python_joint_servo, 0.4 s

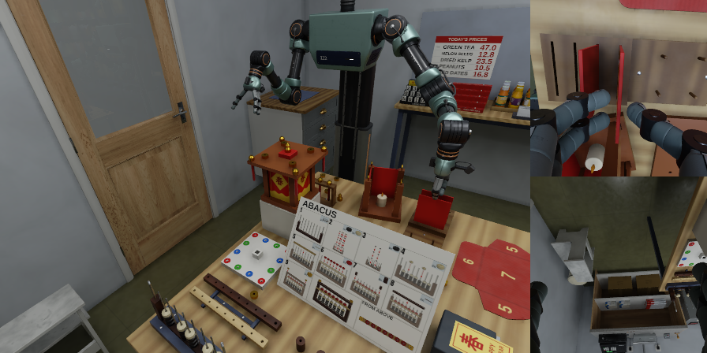R joints 16 0 126 0 -107 -90, 541 -238 378, 56 0 -83, 0 100 0, 126, tips 0 -75 146, 12 74 147, -12 74 147. L joints 20 44 61 40 -90 162, 467 582 173, -3 0 -100, 100 3 -3, 15, tips 0 16 145, 12 -16 146, -12 -15 147. Torso joints 935. Base. Camera 1465 702 795, -63 -58 -52, -64 76 -8
right.servo_j([0.278, 0.007, 2.194, 0.006, -1.870, -1.566])
right.gripper.move(0.126)
right.move_thumb(0.000, -0.075, 0.146)
right.move_index(0.012, 0.074, 0.147)
right.move_middle(-0.012, 0.074, 0.147)
left.servo_j([0.357, 0.761, 1.072, 0.693, -1.575, 2.835])
left.gripper.move(0.015)
left.move_thumb(0.000, 0.016, 0.145)
left.move_index(0.012, -0.016, 0.146)
left.move_middle(-0.012, -0.015, 0.147)
torso.move(0.935)
base.move(0.000, 0.000, 0.000)

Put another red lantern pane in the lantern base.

left.servo_j([0.342, 0.758, 1.072, 0.703, -1.545, 2.835])
left.move_middle(-0.012, -0.016, 0.146)
